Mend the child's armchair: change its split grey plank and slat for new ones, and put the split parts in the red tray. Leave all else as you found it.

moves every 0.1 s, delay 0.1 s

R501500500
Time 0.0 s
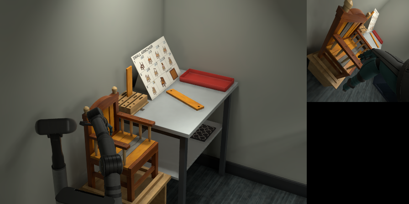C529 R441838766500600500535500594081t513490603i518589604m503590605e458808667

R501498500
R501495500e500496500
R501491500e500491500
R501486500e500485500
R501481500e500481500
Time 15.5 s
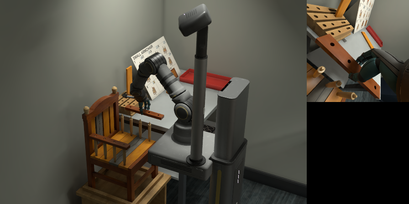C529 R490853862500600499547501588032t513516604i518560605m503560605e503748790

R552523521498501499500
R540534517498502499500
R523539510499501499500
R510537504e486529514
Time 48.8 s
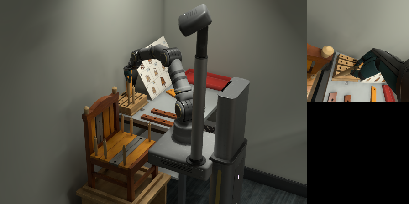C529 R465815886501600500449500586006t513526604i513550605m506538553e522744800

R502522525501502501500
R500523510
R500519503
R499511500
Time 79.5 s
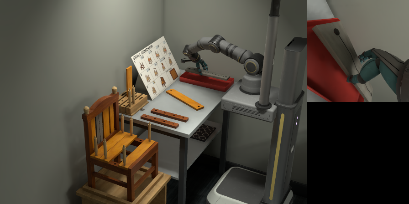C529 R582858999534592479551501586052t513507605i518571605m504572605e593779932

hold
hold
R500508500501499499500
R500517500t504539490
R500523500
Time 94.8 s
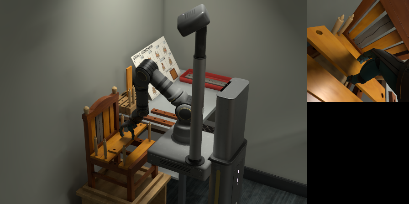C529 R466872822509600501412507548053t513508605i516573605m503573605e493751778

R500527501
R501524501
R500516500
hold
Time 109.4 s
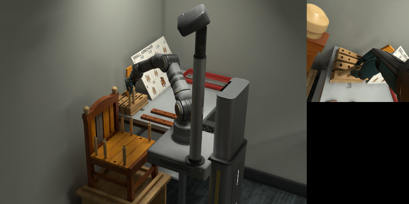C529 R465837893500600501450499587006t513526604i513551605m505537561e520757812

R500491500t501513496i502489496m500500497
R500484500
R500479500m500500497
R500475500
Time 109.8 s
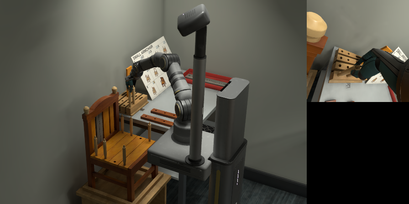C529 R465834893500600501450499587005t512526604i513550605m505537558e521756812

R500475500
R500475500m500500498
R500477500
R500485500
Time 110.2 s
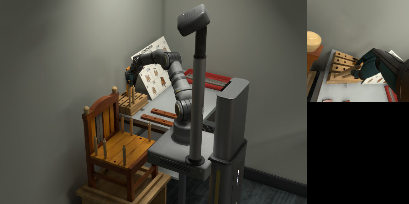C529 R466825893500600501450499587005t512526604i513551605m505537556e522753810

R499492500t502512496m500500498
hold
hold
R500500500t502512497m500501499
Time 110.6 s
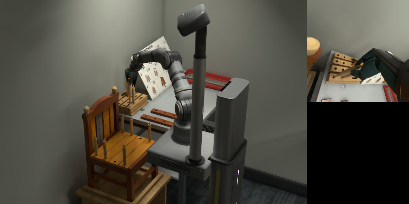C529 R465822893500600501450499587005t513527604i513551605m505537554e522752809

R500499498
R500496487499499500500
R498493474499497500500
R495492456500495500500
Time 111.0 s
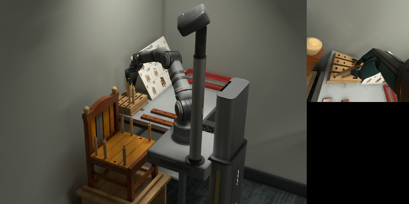C529 R465822891500600500450500586006t513526604i513551605m505538553e523751808

R492494444500494500500
R490497436500492500500
R489500434499490499500
R488504433499488499500
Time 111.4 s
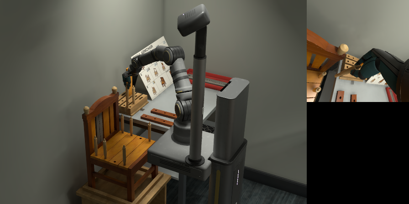C529 R463820871499600501443499582005t513526604i513551605m505538553e525741798

R487507433499488499500
R486510433499487500500
R486511434499486500500
R486514435499485500500
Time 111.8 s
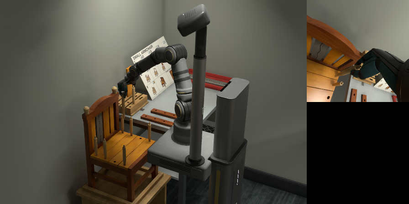C529 R458822847500600501431499572005t513526604i513551605m505538553e527734786

R486516435499484500500
R486519436499484500500
R486521437499485500500
R487525438499485499500
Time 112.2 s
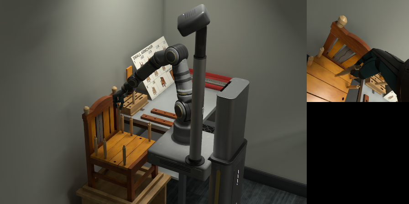C529 R454828824500600500418500558006t513526604i513551605m505538553e527731779

R487529440499485500500
R489535444499485500500
R490539450500486500500e467509485
R493539462500489500500e465512488
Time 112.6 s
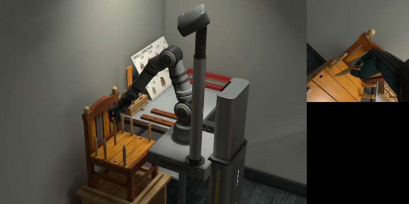C529 R450839803500600499409500542006t513526604i513551605m505538553e521731774

R496535475500492500500e467514492
R499528489
R500521497500498500500
R500512500
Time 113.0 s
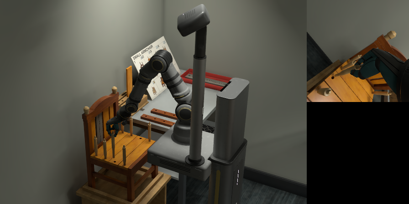C529 R448851795500600500406500534006t513526604i513551605m505538553e510736770

hold
hold
hold
R502503500
R504507499
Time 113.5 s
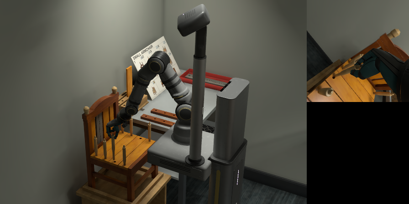C529 R448853794500600500406500533006t513526604i513551605m505538553e507738770

R504509499
R503508500
R501505500
hold
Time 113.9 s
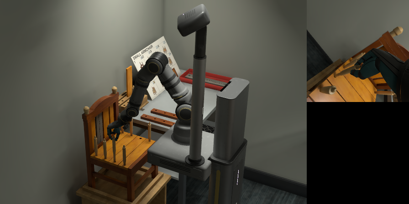C529 R449856794500600500406500533006t513526604i513551605m505538553e505739770

hold
hold
R500503500
R500507500
R500509499
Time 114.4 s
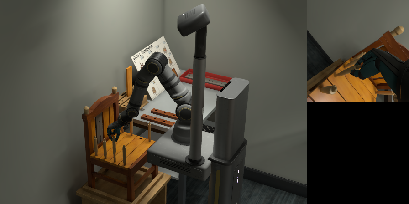C529 R449857794500600500406500533006t513526604i513551605m505538553e504739770

R500509500
hold
hold
R500500500
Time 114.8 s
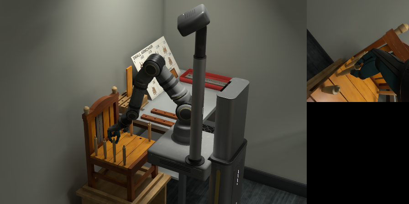C529 R449860794500600500406500533006t513526604i513551605m505538553e501741770

hold
hold
R500506501
R500512501
R500515501
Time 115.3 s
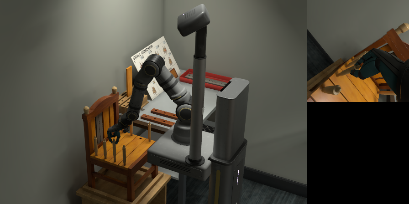C529 R449861793500600500406500533006t513526604i513551605m505538553e501742770

R500513501
hold
Rt500512496
R500500500
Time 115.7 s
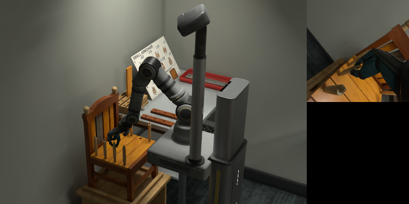C529 R449865794500600500406500533006t513526604i513551605m505538553e497745771

hold
hold
Rt501509497i501491497
R500499501t500503499i500497499
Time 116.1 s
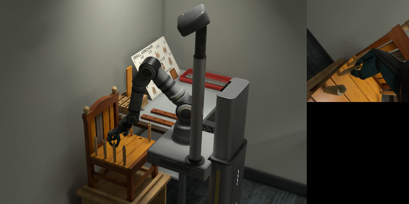C529 R449865793500600500406500533005t512527604i513551605m505538553e497745771

R500498501t500499500i500501500
Rt500499500i500501500
R500498500t500498500i500502500
R500496500t500498500i500502500
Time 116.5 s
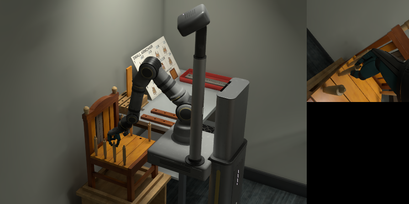C529 R449865793500600500406500533008t512525604i513553605m505538553e497745771

R500488500t500495500i500506500m500500501
R501479501t501492500i500508500m500501503
R501470501i500507500m500499505
R501464504500502500500m500500505
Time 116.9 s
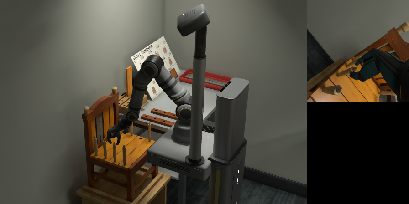C529 R449860793500600500406500533017t512519604i513559605m505538555e500742771

R503459517500507500500i500502500m500500505
R506456532500513500500m500499504
R508457548500518500500m500499503
R510459556500520500500m500499502
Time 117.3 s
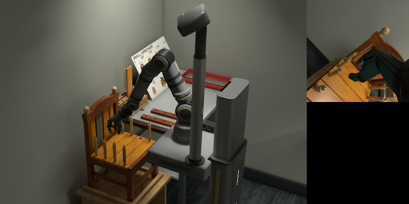C529 R451846800500600500409500542021t513516604i513562605m505537561e512735770

R511464562500521499500
R512467565500521499500
R513472567500520500500
R513475568500519500500
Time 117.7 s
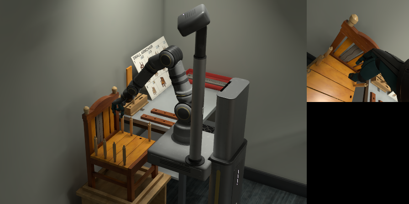C529 R454833822500600500423500564021t513516604i513562605m505537562e521731773

R514479569500518500500
R514482570501516500500
R514486571501514500500
R514489572501512500500
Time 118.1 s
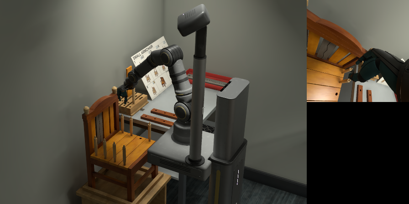C529 R459826846500600499438500579021t513516604i513562605m505537562e522733780

R514493572500511500500
R515497572500509500500
R515500571501507500500
R516503570501506500500
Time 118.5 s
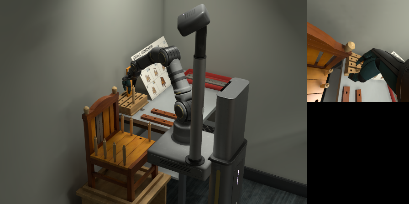C529 R464823872500600499449501586021t513516604i513562605m505537562e519739792

R515506566501505500500
R513509561501504500500
R510509550
R508508537501502501500
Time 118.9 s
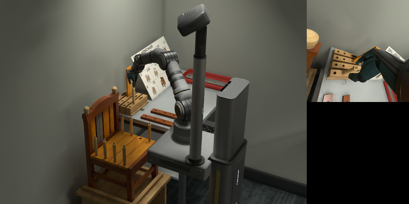C529 R469825895501600499454501589021t513516604i513562605m505537562e519751806

R505504521
R502502509
R500500503501500500500
R499500500
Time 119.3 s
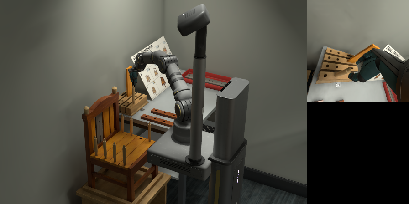C529 R471827902500600499455500590021t513516604i513562605m505537562e519758813

hold
hold
hold
R499507500i500501500
R498514499501500499500
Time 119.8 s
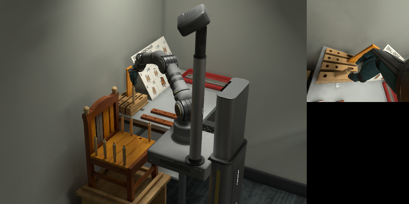C529 R471827902500600500455500589021t513516604i513562605m505537562e519759813

R498519499
R499518499
R500517500
R500516500
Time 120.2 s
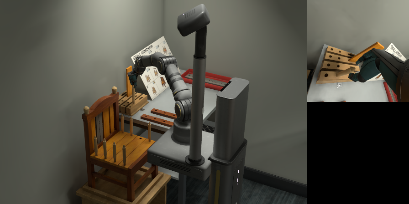C529 R470832902501600501455500589022t513516604i513563605m505537562e517760813

R500511500
R500505500
hold
hold
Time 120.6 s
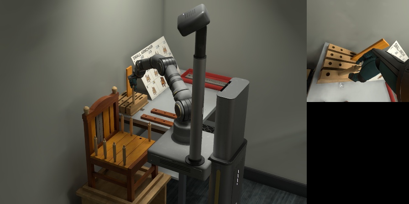C529 R471837902501600501455500589022t513516604i513563605m505537562e517762814

hold
R500500500500500501500t500505500i500495500
R500500499500499502500
Ri500495500
Rt500504500i500495500
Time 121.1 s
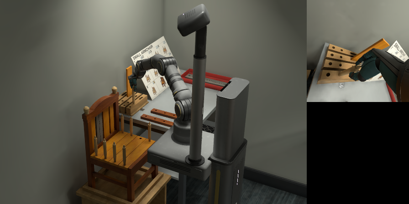C529 R470837902499600501455499589016t513520604i513559605m505537562e517762814

Rt500503500i500495500
Rt500504500i500495500
Rt500504500i500495500
Ri500495500
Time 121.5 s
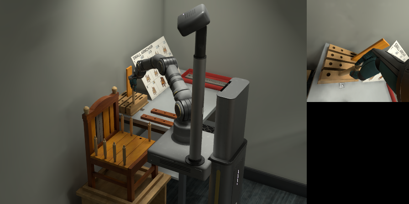C529 R471837902499600501455499589009t513523604i513554605m506537562e518762814

Rt499504500i500495500
Rt499501499i500497499
Rt500506498i501494497m500500499
Rt501511497i502489496m500500497
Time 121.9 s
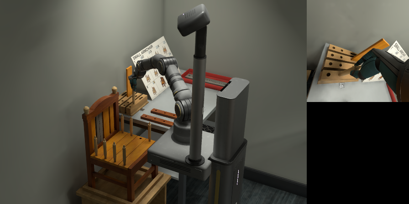C529 R471837902499600501455499589007t512524604i513551606m506537562e518762814

Rt502513496i502489496
R500499500m500500497
R500496500m500500497
R500491500499500499500t501511497
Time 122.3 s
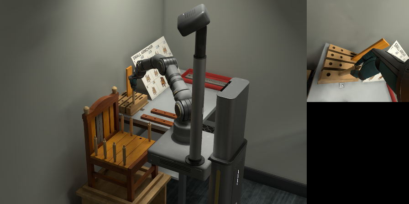C529 R471837902499600501455499589005t513526604i513550605m506537559e518762814

R500484500m500500497
R500479500
R500475501
R500475501m500500498
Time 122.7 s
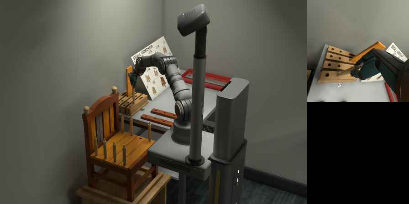C529 R471832902500600500455500589005t513526604i513550605m506537556e518760813

R500475500
R500478499
R500484500m500501498
hold
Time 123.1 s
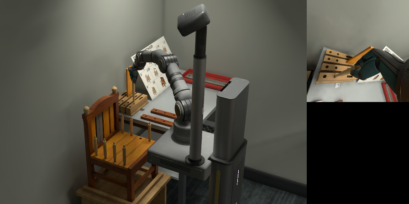C529 R471823902500600500455500589005t513526604i513550605m506537554e519757812

hold
hold
R502498489500499500500
R504497476500498500500
R507497460500496500500
